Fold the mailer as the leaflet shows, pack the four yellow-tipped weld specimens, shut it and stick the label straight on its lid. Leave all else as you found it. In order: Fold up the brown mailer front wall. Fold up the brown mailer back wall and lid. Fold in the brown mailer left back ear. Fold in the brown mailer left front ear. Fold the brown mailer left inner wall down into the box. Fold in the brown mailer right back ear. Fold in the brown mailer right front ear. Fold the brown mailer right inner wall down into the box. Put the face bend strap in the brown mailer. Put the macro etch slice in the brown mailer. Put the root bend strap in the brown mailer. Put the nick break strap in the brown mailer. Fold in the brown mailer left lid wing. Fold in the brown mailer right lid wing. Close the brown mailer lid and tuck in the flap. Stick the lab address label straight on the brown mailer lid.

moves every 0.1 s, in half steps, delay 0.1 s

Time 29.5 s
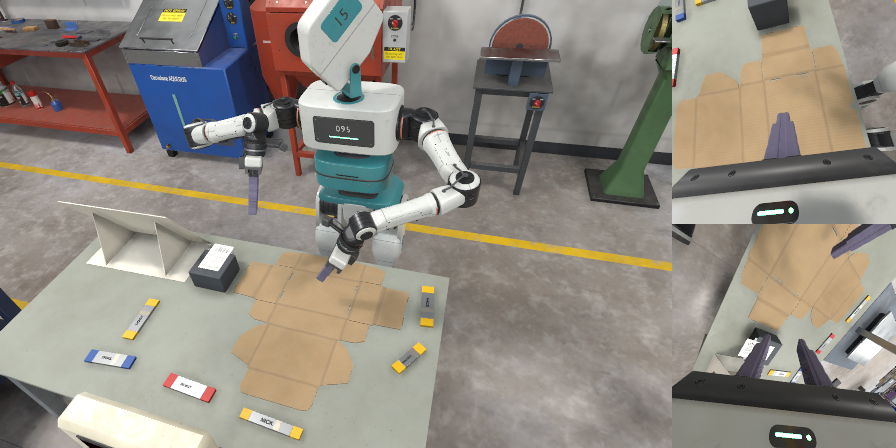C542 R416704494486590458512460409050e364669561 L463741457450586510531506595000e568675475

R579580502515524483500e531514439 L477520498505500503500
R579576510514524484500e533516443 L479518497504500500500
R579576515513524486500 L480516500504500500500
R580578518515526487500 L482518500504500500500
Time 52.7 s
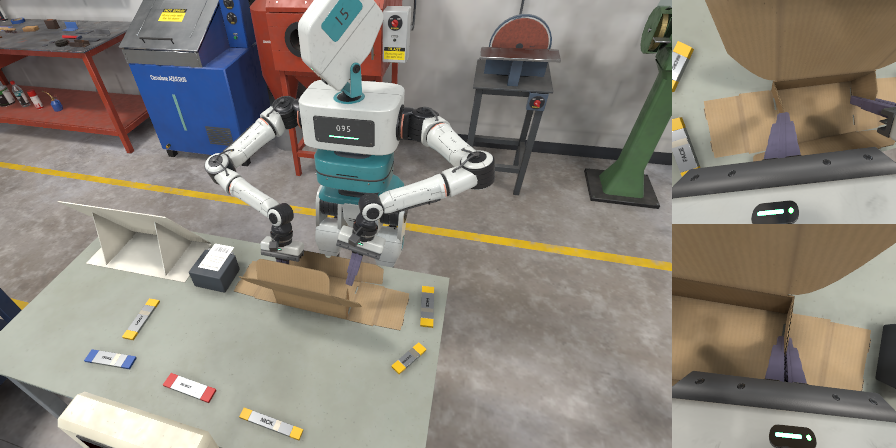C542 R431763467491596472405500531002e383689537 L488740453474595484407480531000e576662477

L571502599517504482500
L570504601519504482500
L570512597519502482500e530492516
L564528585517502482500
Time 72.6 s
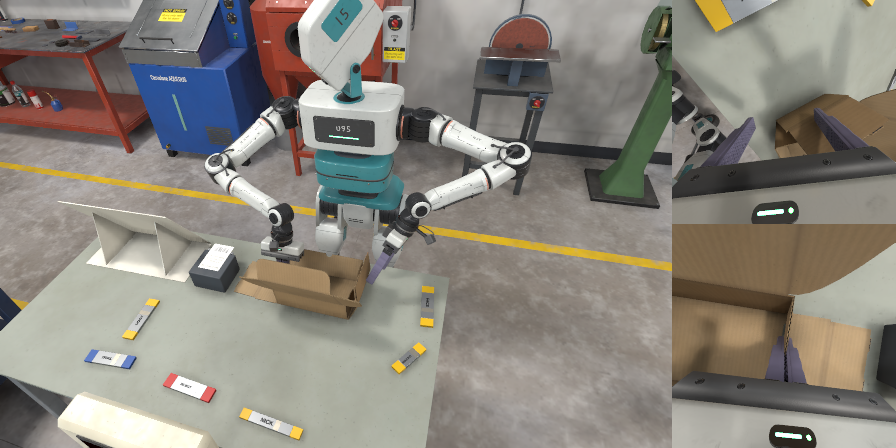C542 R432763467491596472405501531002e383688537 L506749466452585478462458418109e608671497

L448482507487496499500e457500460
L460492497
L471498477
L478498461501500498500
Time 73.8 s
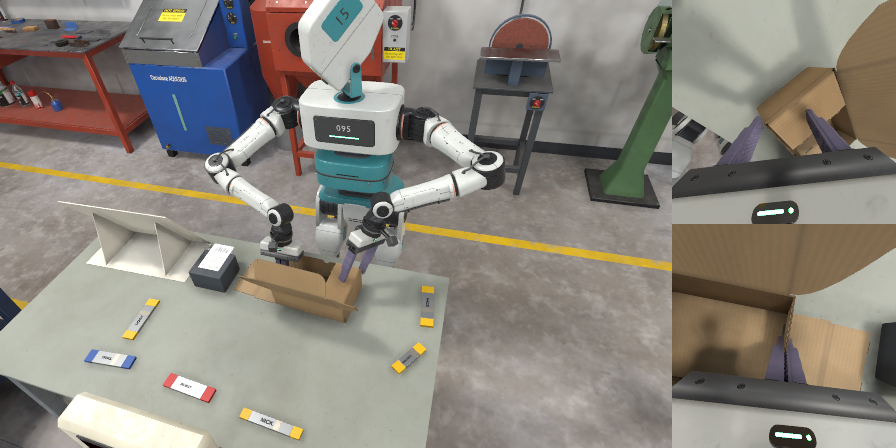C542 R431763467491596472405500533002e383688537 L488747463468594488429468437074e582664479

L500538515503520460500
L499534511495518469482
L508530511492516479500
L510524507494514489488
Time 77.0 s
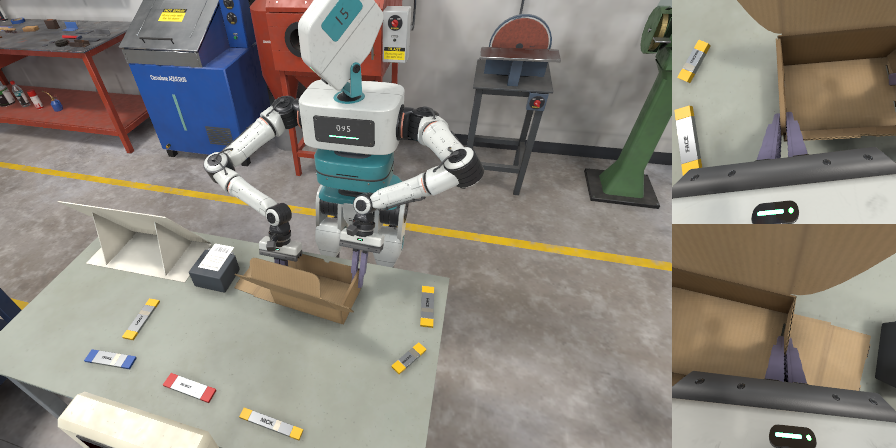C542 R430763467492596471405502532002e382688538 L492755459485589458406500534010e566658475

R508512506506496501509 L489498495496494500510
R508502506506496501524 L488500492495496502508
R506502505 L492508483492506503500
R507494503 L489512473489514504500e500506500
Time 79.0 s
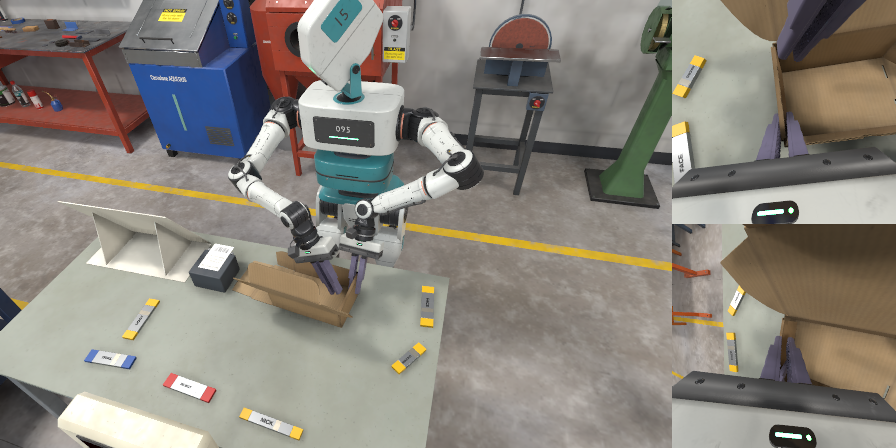C542 R478737439538589473418546534010e409686518 L489756455480586453408500540011e566659475

R510524493
R504514497498500499497
hold
hold
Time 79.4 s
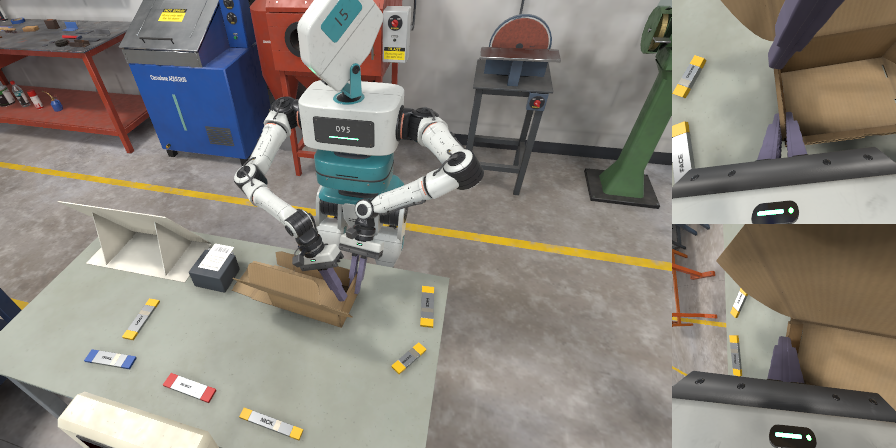C542 R481742437539588472419547535000e412688517 L489756455480586453408500540009e566659475

L500500500500500500496
hold
hold
L500500500500500500509
hold
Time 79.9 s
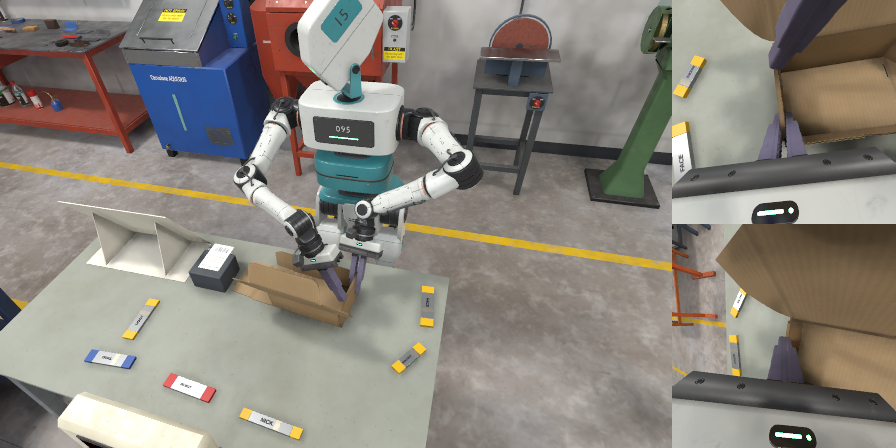C542 R481742437539588472419548535000e411688518 L489756455480586453408500540008e566659475

L499498502
hold
hold
hold
hold
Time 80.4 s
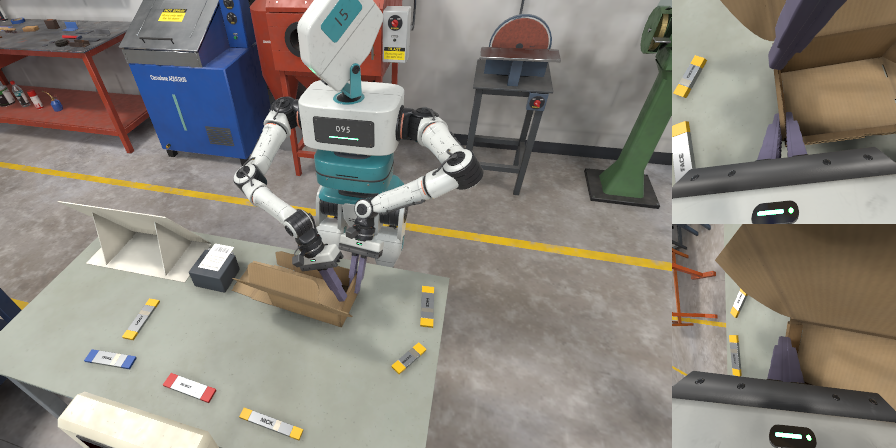C542 R481742437539588472419547535000e411688518 L489756455480586453408500539009e565659475

hold
R500504500 L498502499
R500508500 L499506497
R500516500 L501508498
R502524501 L501508498
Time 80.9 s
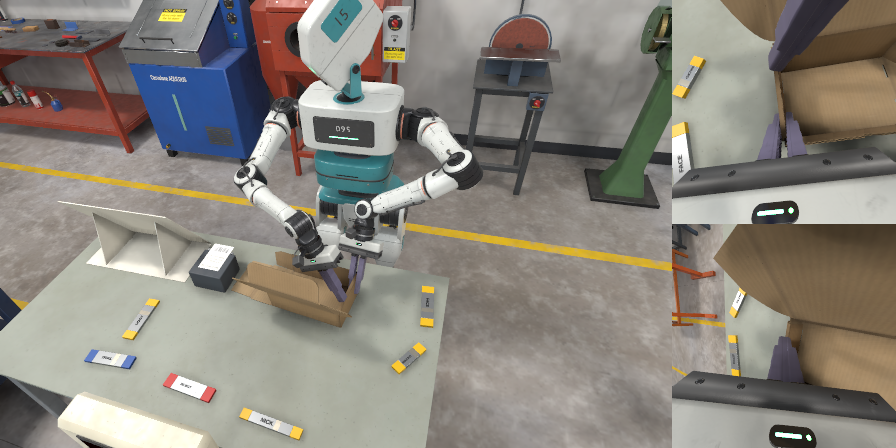C542 R481743437539588472419548535000e411689518 L489756455480586453408500540009e565659474

R501528503 L501510498
R498538504 L501514498
R498542504 L501516498
R497548505 L501518498
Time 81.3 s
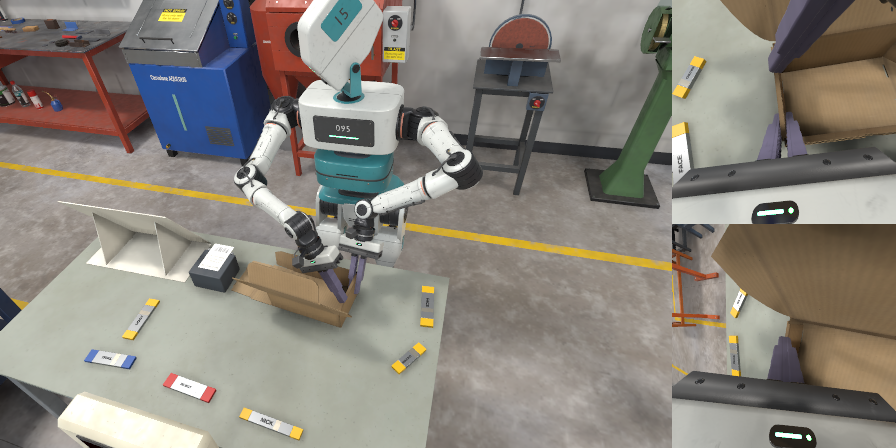C542 R481744437541586470420549534000e411690518 L489757455480585452408500540009e565660474

R497552505 L501518498
R497556505 L499518497
L499520497
R497558505 L500520496
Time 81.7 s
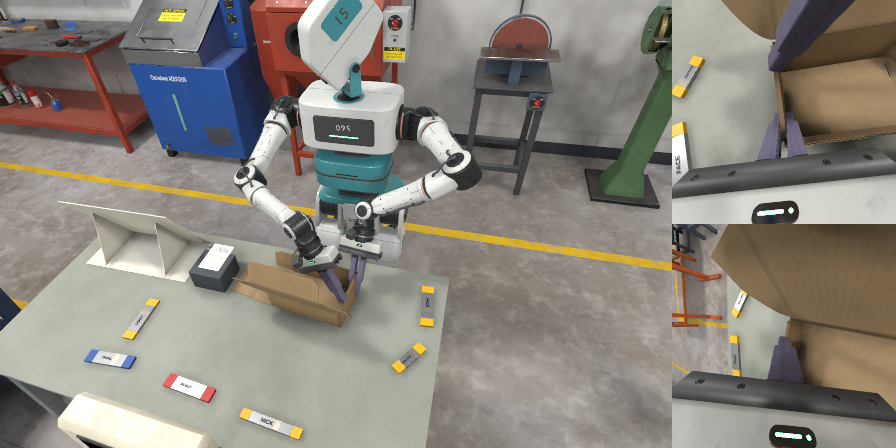C542 R481744437542586469421551533000e410691519 L489758455480585452408500540009e565661474

hold
hold
L501516498
hold
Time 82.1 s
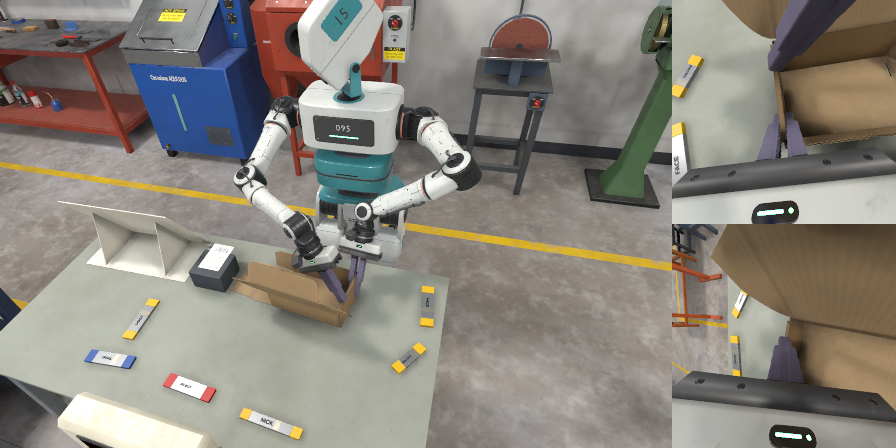C542 R481744437542585469421551533000e410691519 L489758455480585452408500540009e565661474

hold
hold
hold
hold
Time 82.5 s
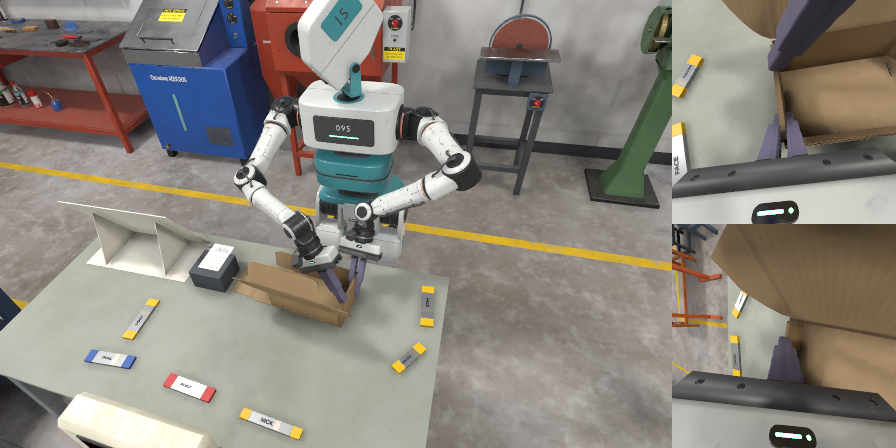C542 R481744437542585469421551533000e410691519 L489758454480585452408500540009e565661474

hold
hold
hold
R497562505 L501516498
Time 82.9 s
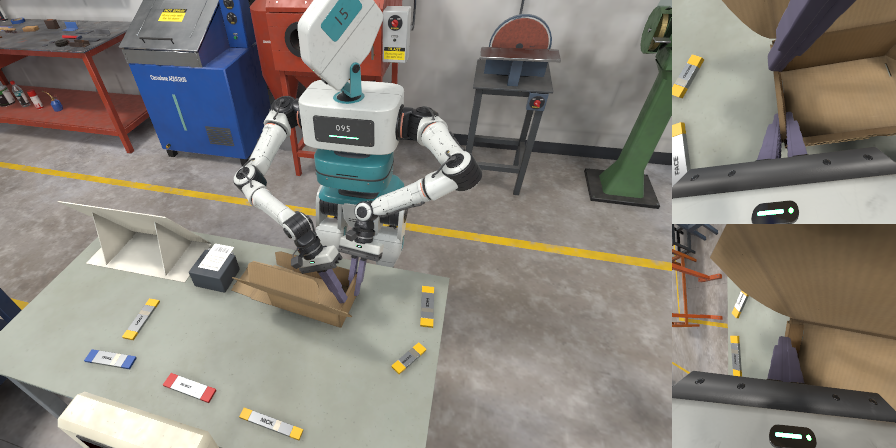C542 R481744437542585469421551533000e410691519 L489758454480585452408500540009e565661474

R497566507 L501518498
R495568506
R497566505 L499520497
L499522497
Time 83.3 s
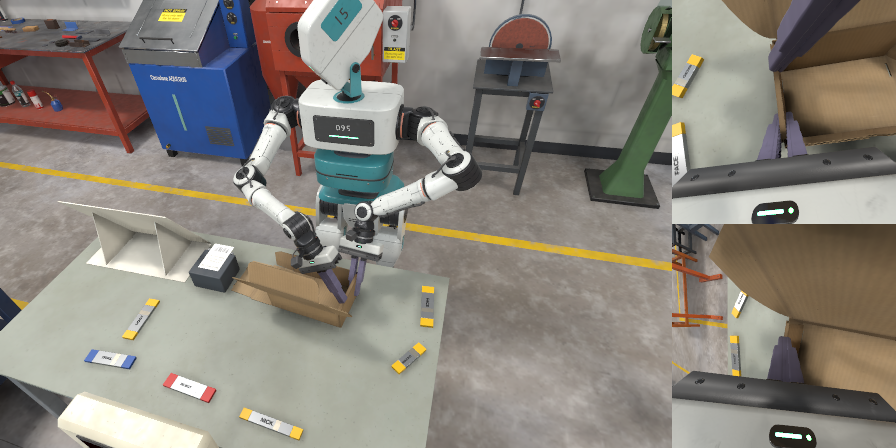C542 R481744437542585469421551533000e410691519 L489758454480585452408500540009e565661474

hold
L501522498501500498509
hold
L501522498
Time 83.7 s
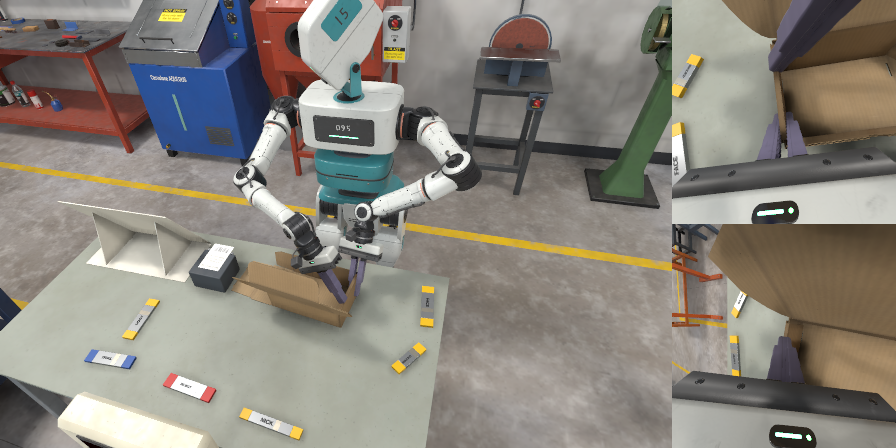C542 R481744437542585469421551533000e410691519 L489759454480586452408500540009e565662474

hold
hold
L501520498
hold
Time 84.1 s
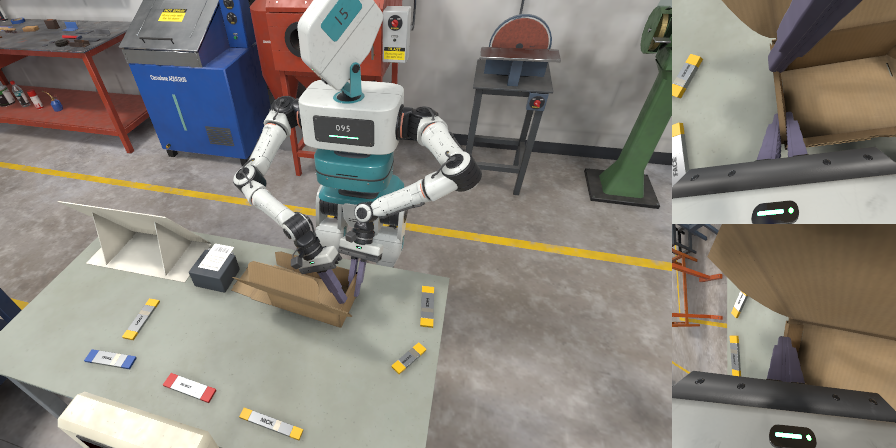C542 R481745437542585469421551533000e410691519 L488759454480586453408500540009e565662474

hold
hold
hold
hold
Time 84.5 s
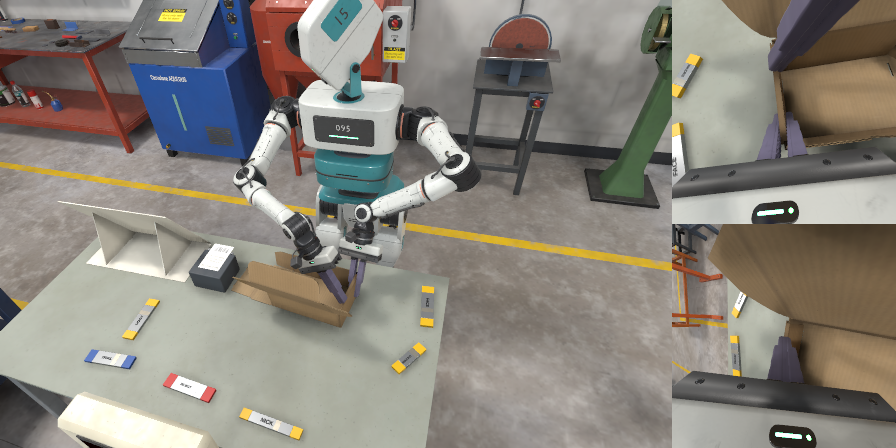C542 R481744437543585469421552533000e410691519 L488759454480586453408500539009e565662474

R497530505 L502516501500500500490
R494500508 L502516501500500500515
R473484520 L502512501
R452472533 L504504502
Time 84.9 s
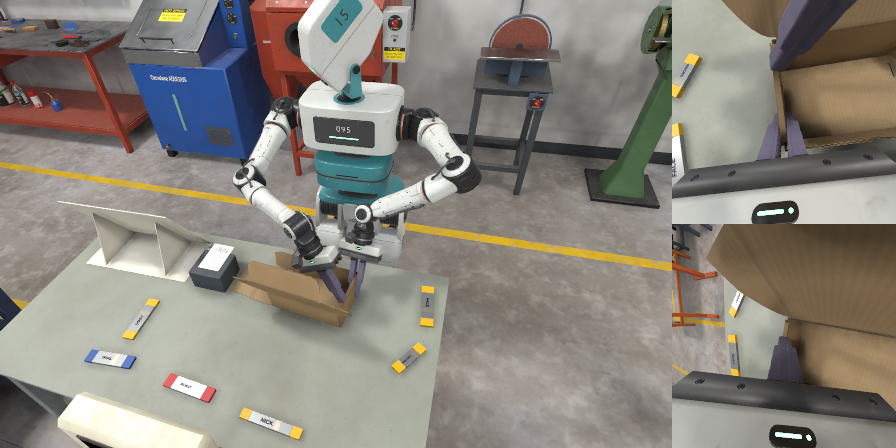C542 R480744439540587472420548535000e410690519 L488760454480586453408500540009e565662474

R441468536 L504500502
R442472539501500503500 L502494501
R449478547499502511500
R458482557496504518500
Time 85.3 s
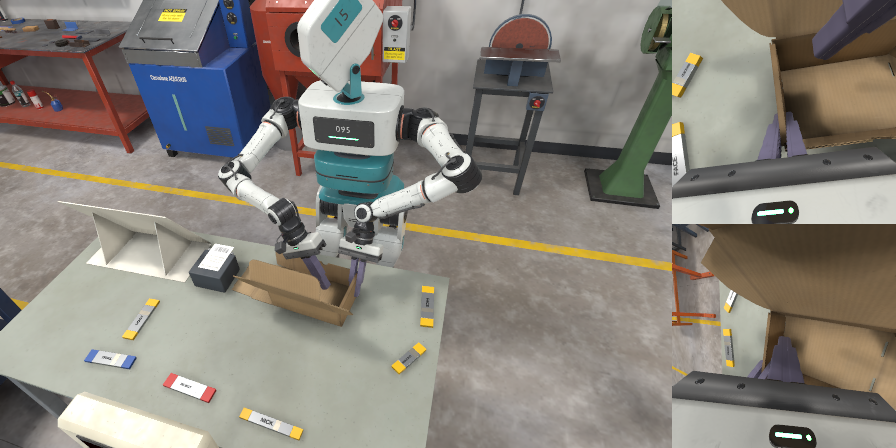C542 R468737447538588471419546535000e398688524 L489759454480586453408500539009e565662474

R464486558498504519500e458474524
R467490551499504517500
R478494534499504513500
R489498519501502507500
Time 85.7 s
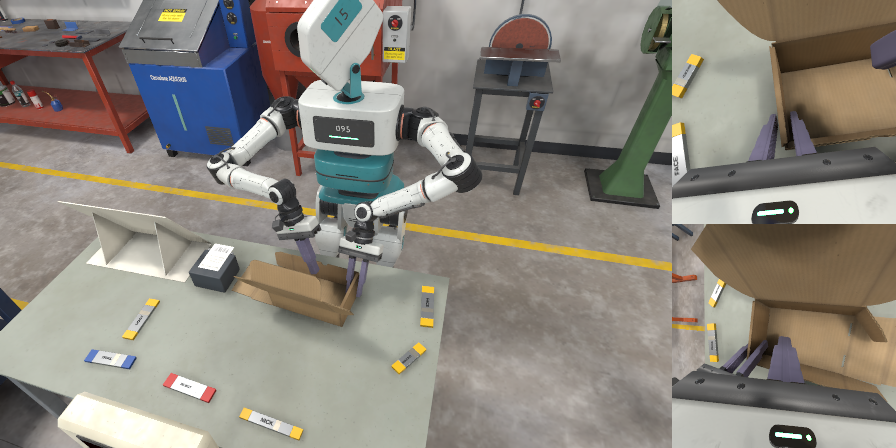C542 R460734459525591468414537537000e388683530 L489759454480586453408500539024e565661474

R495500506501500503500
hold
R500502500
hold
hold
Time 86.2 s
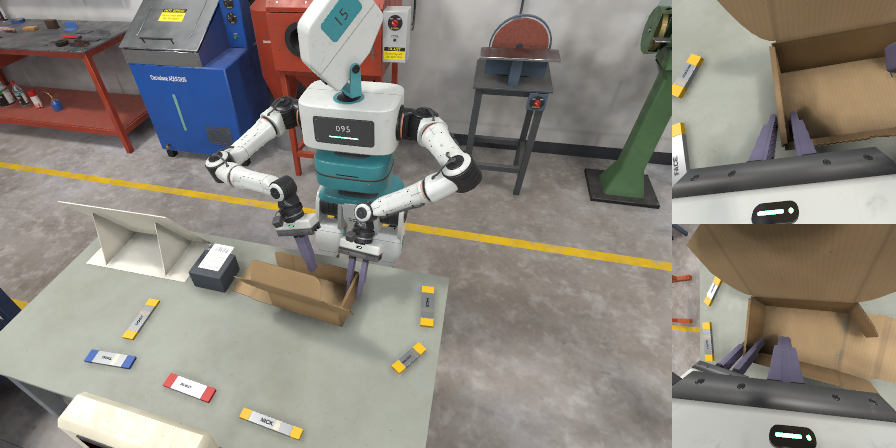C542 R459733460523592468414535537000e387682531 L489759454480586453408500539024e565661474

hold
L500500500500500500475
hold
hold
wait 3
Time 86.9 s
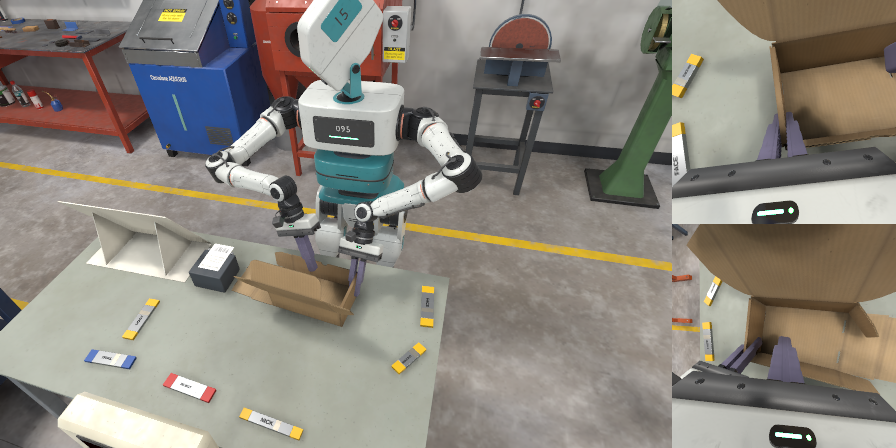C542 R459733460523592468414535537000e387682531 L489759454480586453408500539009e565661474

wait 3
L500498500
L511498501
L532500502e523494507
R478504501499500502500 L547500504e546496510
R436514501498500504500 L551500504e559510515
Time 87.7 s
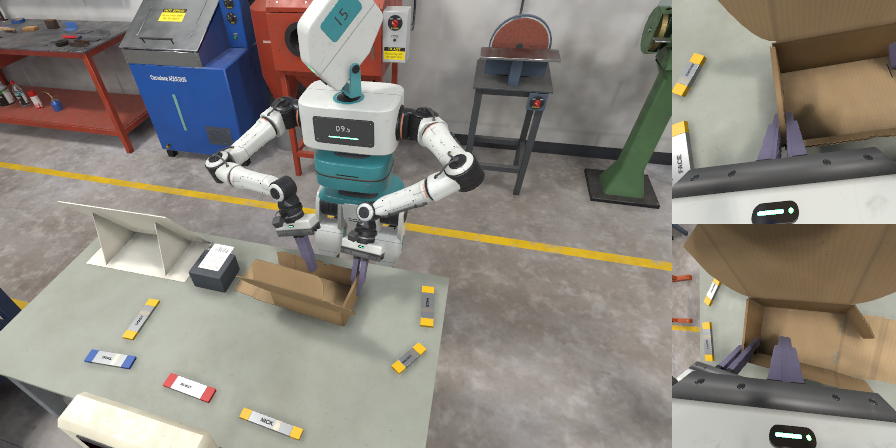C542 R459734460523592468414535537000e387682531 L492759454480586453408500540008e568661475

R405520500496502503500 L551500504e560520519
R399522499496502503500 L551500504e562518523
R404528497496500503500 L540506503e551520519
R412542494496500503500 L520518505e523528508
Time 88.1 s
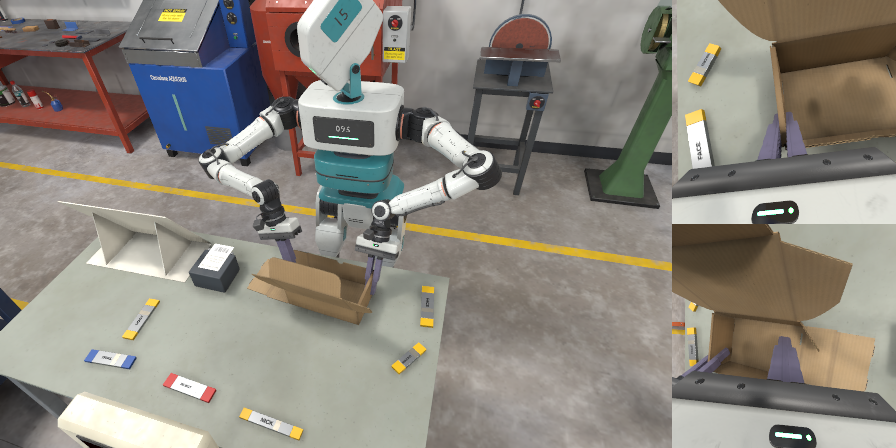C542 R442737460521591466413534537000e379683540 L503758455480586453408500540008e581663479

R434564491 L506522505
R466586484499502502500 L506524505
R501574498500502504500
R535534534503500508500
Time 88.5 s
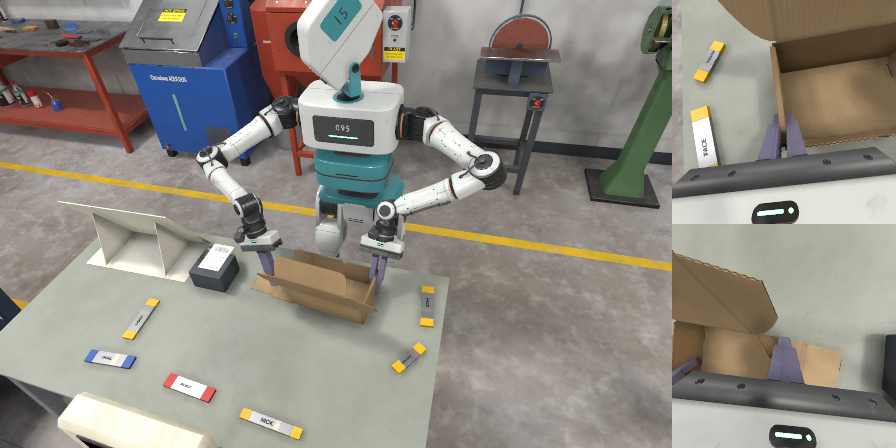C542 R428750458520591464413533537000e375688547 L505759455480586452408500540008e585666480

R560502546504500511500
R576494531504500511500
R583498501504500511500 L506524505501498498500
R583500475507500510500
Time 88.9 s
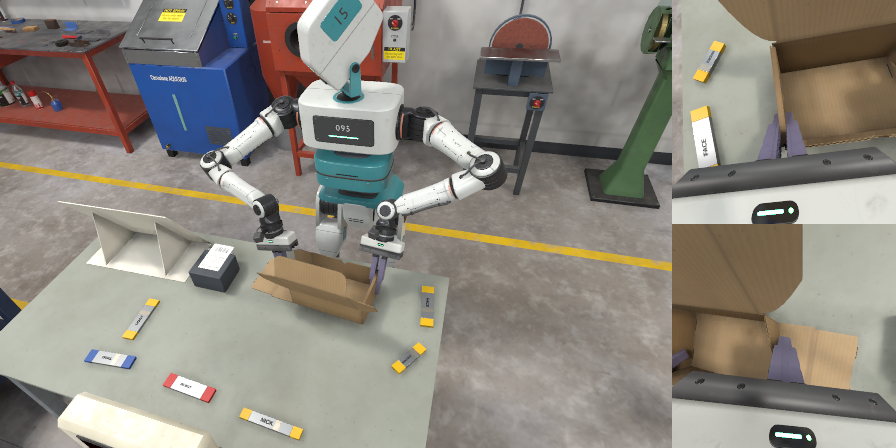C542 R439754465514593466411527537000e378690543 L505759455479585452408500540008e585666480

R568502450507500510500
R547502432504500511500
R527502438503500508500
R511502468
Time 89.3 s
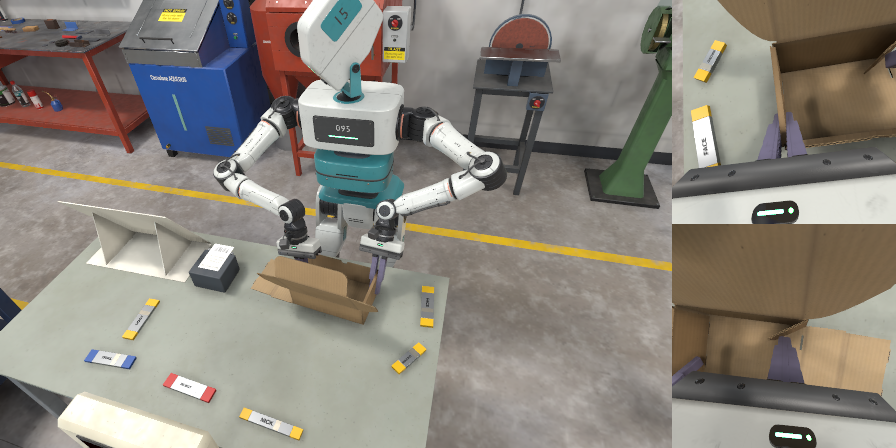C542 R453754456506595470410518539000e394690528 L505759455480586452408500539008e584666480

hold
hold
R493484514497500496500
R481456542496500494500
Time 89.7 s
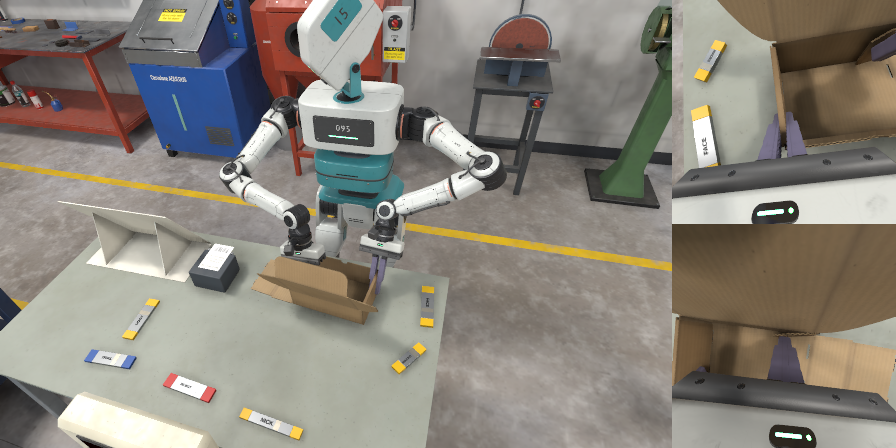C542 R454754452505595470409516539000e398689525 L505759455480586452408500539008e584666480

R470438563497500492500
R467438571499500493500e431472549
R475452581509498495500
R492474598522496501500
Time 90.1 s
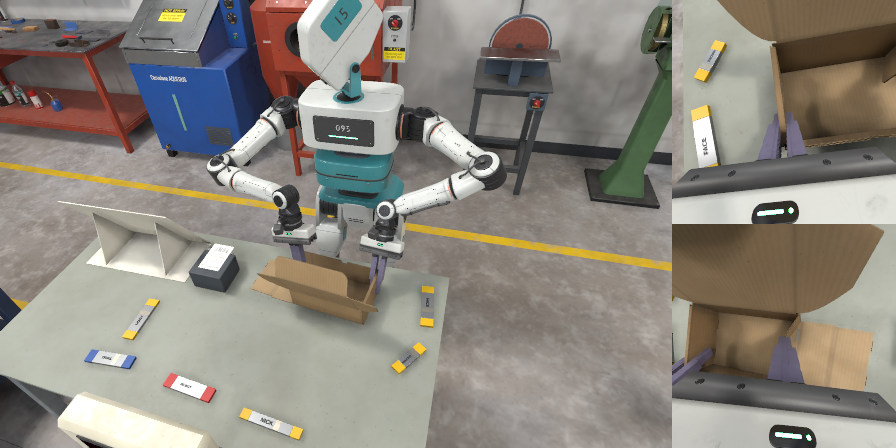C542 R449743464509594467410522538000e385686534 L505759455480585452408500539008e584666480

R504490610527496504500
R507494613528496502500
R506502611528498502500
R505514606525496503500
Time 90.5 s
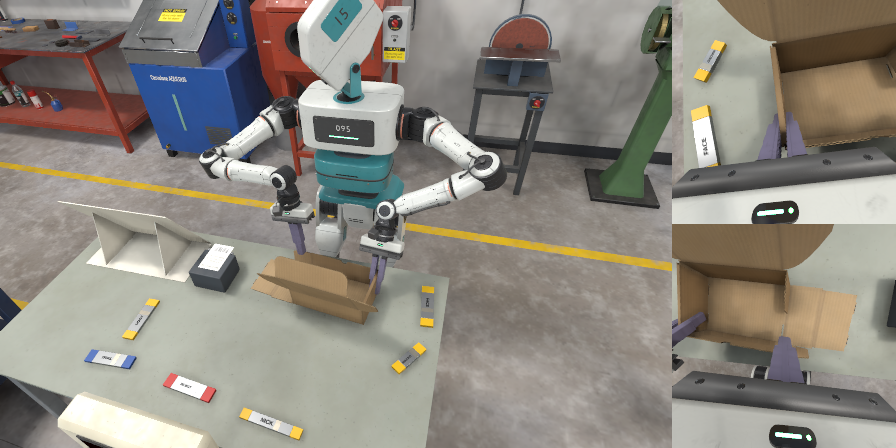C542 R449739487510598483409516539000e380683539 L505759455480586452408500539008e584666480

R503542579521496503500
R499578535
R489590490
R473576463
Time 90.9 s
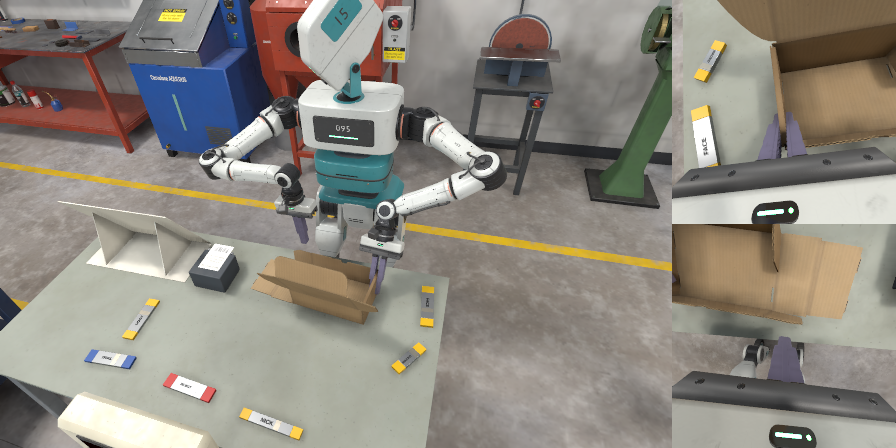C542 R449748503508600496408509539000e378687542 L505759455480585452408500539008e584666480

R466546440
R469518419
R490508409e529490461
R515514407 L505524504
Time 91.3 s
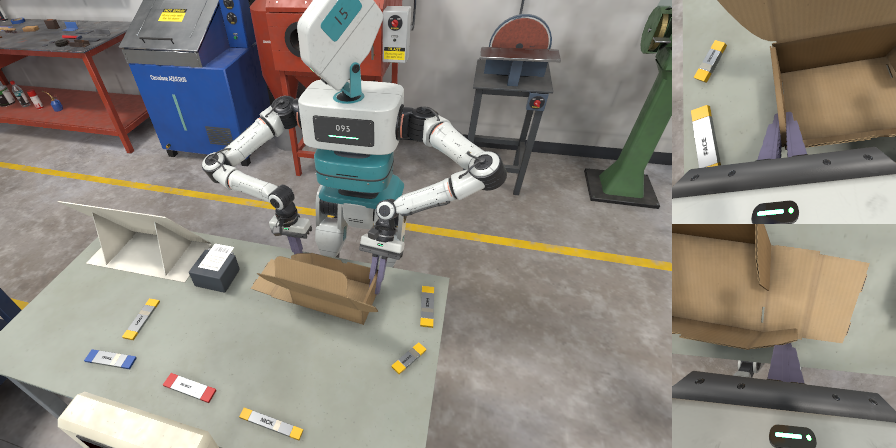C542 R444757492509600496408510538000e380691541 L505759455480586452408500538008e584666480

R544522421
R568530444
R587530479
R594514515
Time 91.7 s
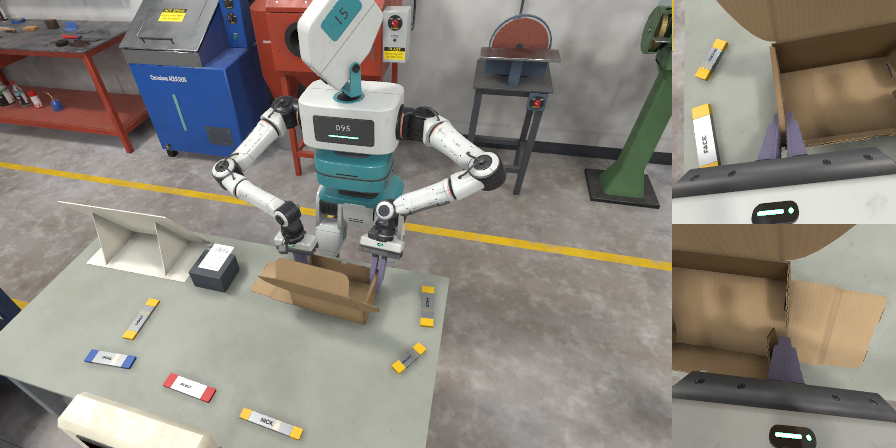C542 R452761476508600497408509538000e392691530 L505759455481586452407501538008e584666480

R571508527
R535504514
hold
hold
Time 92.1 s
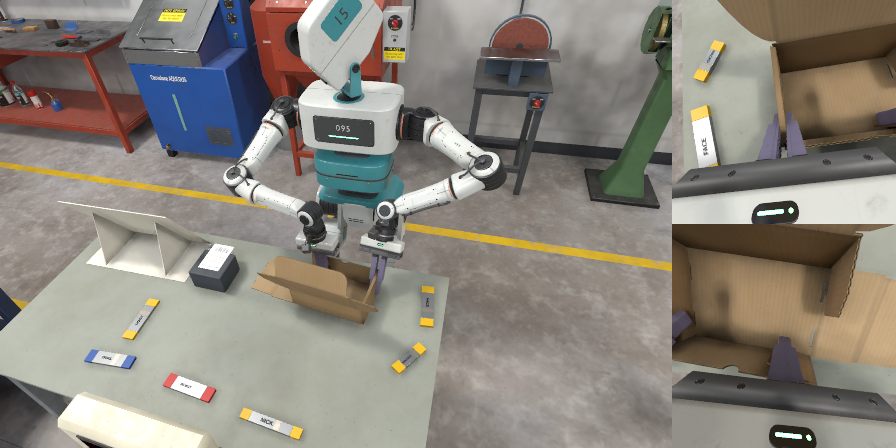C542 R466763479507600496408508539000e400694525 L505759455480586452408500540008e584666480

R491476496501500498500
R467432485
R441402479
R426400488
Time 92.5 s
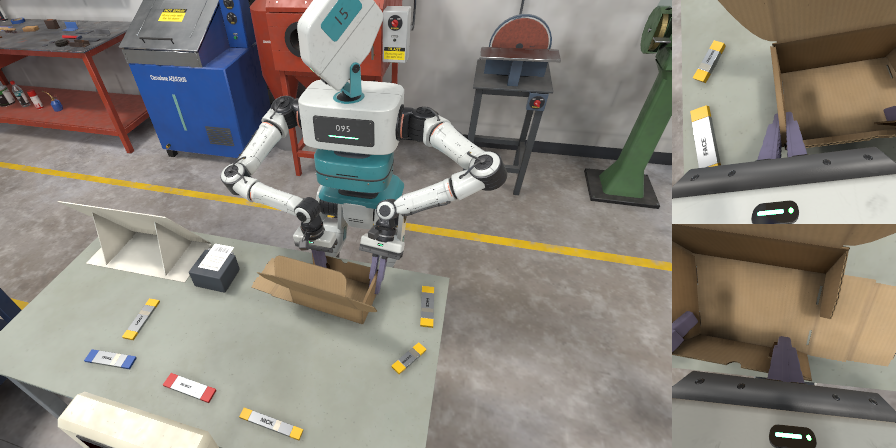C542 R463756478508600496408509539000e397690525 L505759455480586452408500540008e584666480

R416426500502500501540
R406468516503500499540
R400498526501500498540
R397508527500500500540
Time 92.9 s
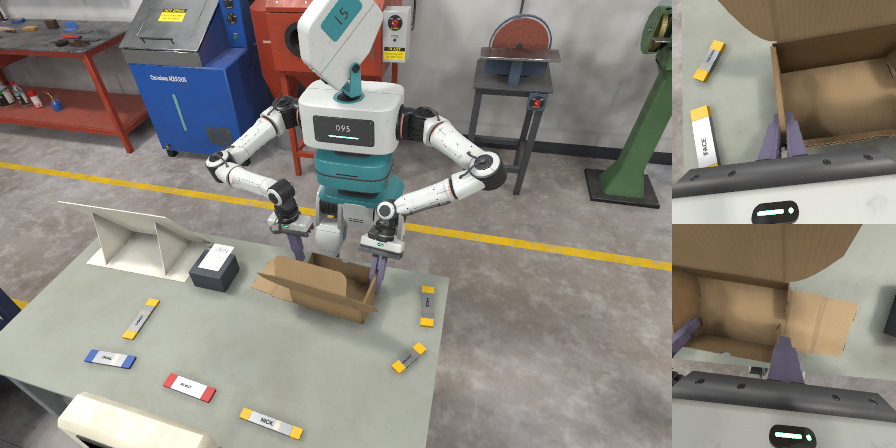C542 R445740478509600496408509539000e385682532 L505759455480586452408500539008e584666480

R399510528500500500531
R400514526
R417530521
R450556512
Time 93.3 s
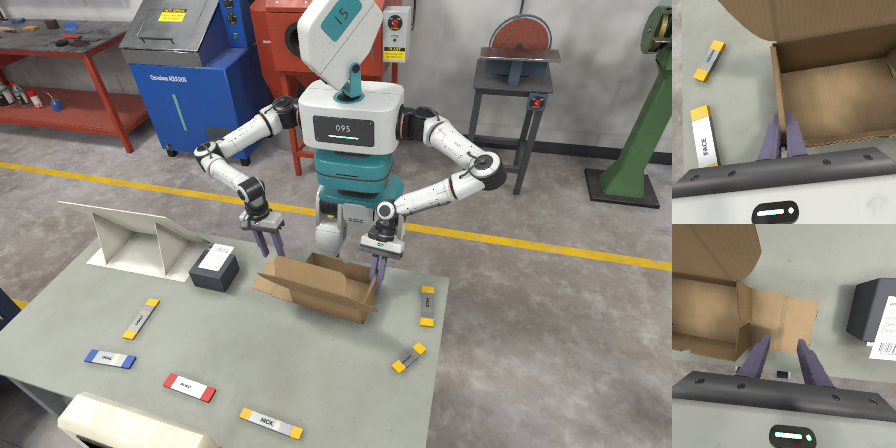C542 R423742485509599495408510539050e373682548 L505759455480586452408500539008e584666480

R475560506
R488540501
R494518499
R498508499
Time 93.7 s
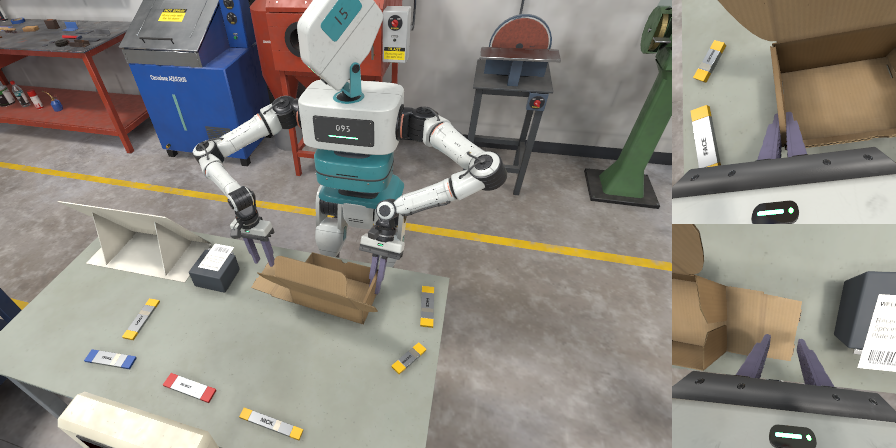C542 R415752487509599496408510539050e370685554 L505759455480586452408500539008e584666480

hold
hold
hold
hold
hold
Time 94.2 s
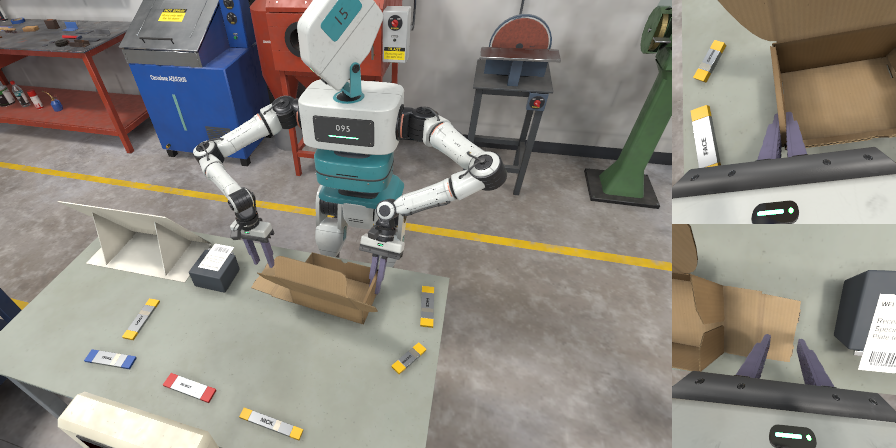C542 R415753487509599496408510539050e370685554 L505759455480586452408500539008e584666480

R502500496
hold
hold
hold
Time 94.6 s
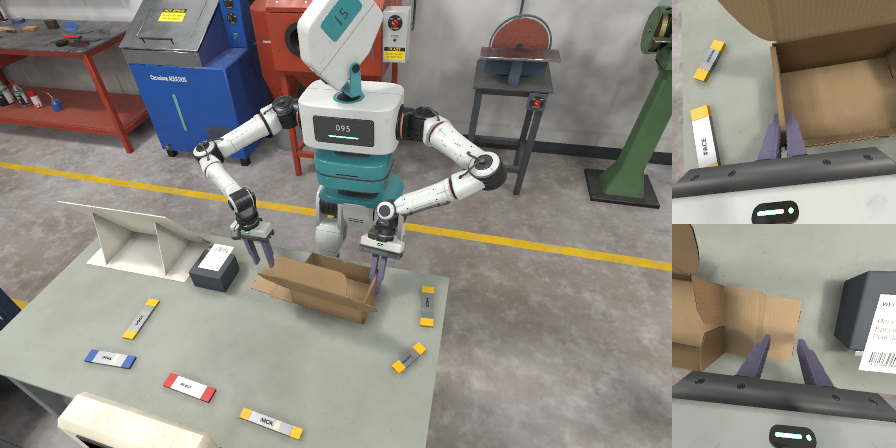C542 R415753487509599496408510539050e370685554 L505759455480586452408500539008e584666480

R500534500503490499500
R498562504505482498500
R499562502505486498500
R501540498
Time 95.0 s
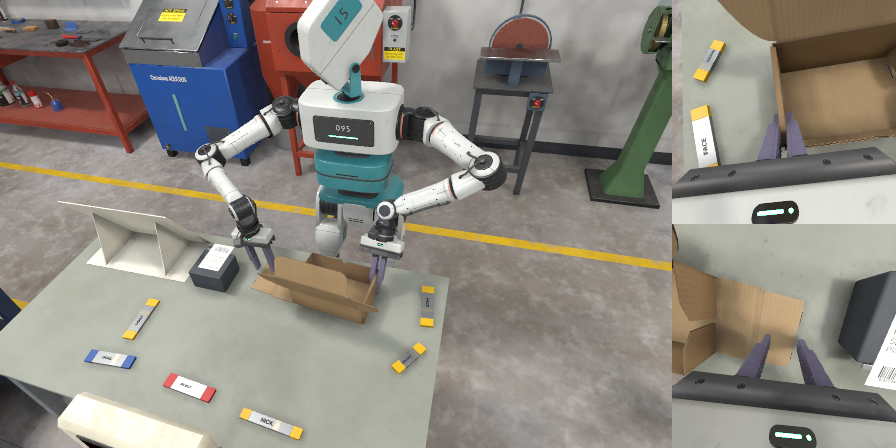C542 R415761487510599499406510532050e371688553 L505759455480586452408500539008e584666480

R509520495
R517508492
R522508490
R527506489
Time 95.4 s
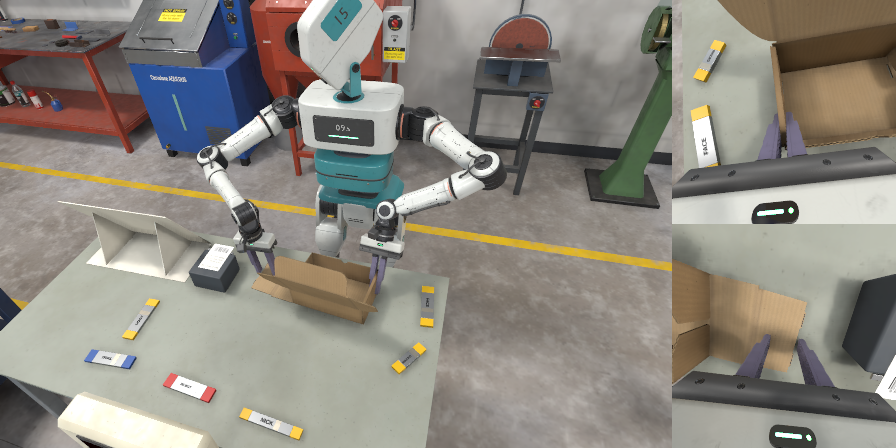C542 R416764487509600500405508531051e373690552 L505759455480586452408500539008e584666480

R522502490
R521498492
R521488492
R520476494
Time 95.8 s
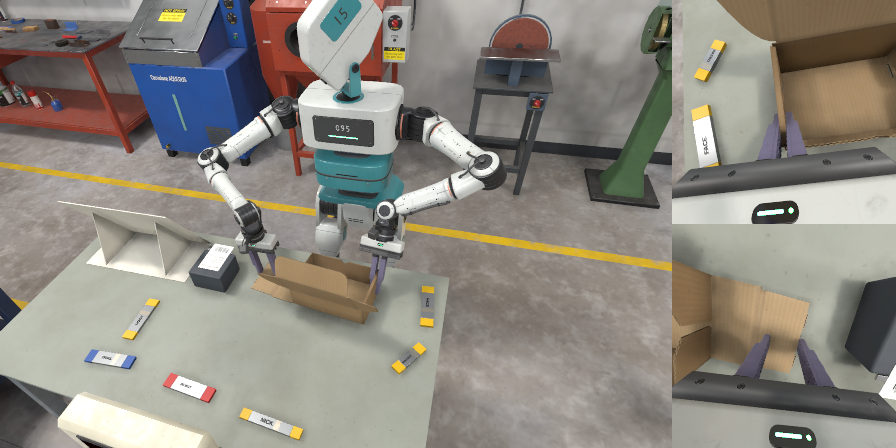C542 R417764486508600500406507532051e374690550 L505759455481586452408501539008e584666480

R521464492
R527456490
R535452487
R534460489
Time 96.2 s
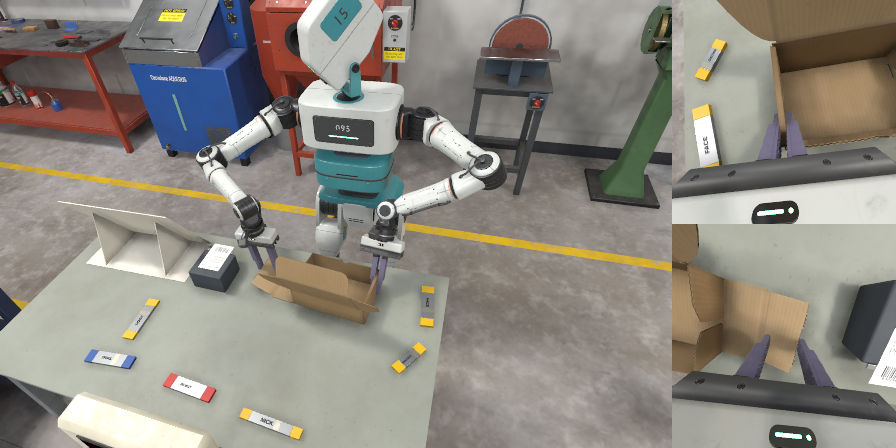C542 R419756485508600500406508532051e373688549 L506759455481586452408501539008e585666480

R499494502495502491500
R464532516491508487500
R465554513492512485500e472514560
R491556500495512487500e489516532
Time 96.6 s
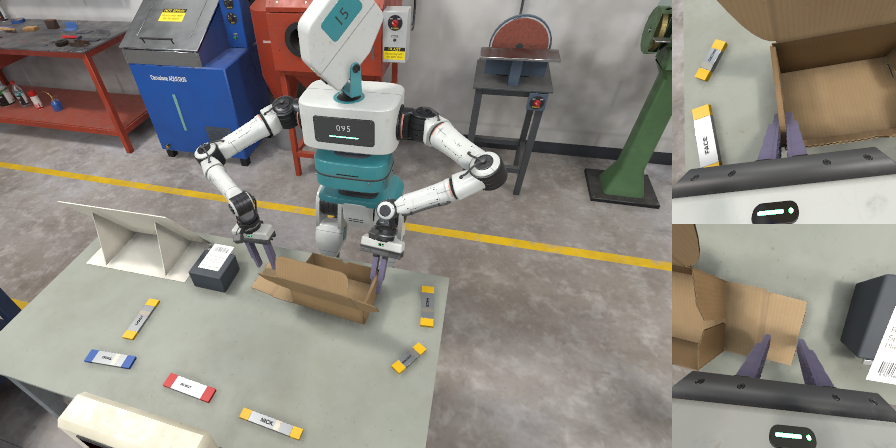C542 R416757487513599495407514535050e371687554 L506759455481586452408501539008e585666480

R513538491497508492500e501514507
R520510490497502496500
R523476489491502496500
R530452488482502492500
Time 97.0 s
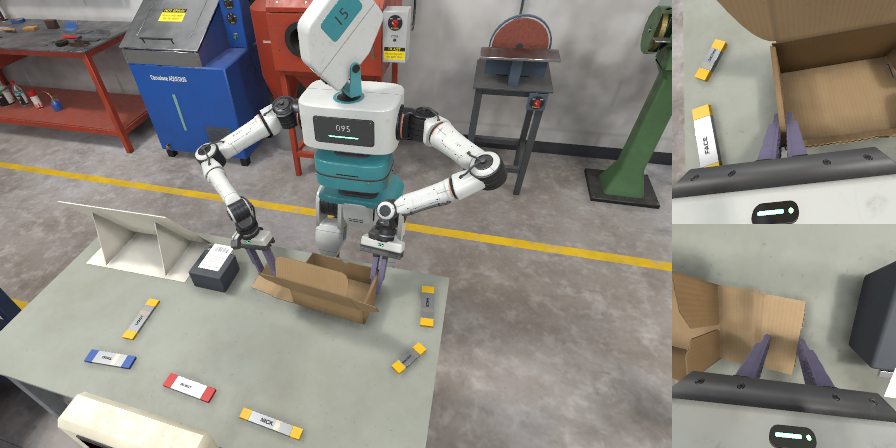C542 R417763486518598492410519539051e370690557 L506759455481586452408501539008e585666480

R542446482479502497500
R554458479484502506500
R552478478492502516500
R544490481499502526500
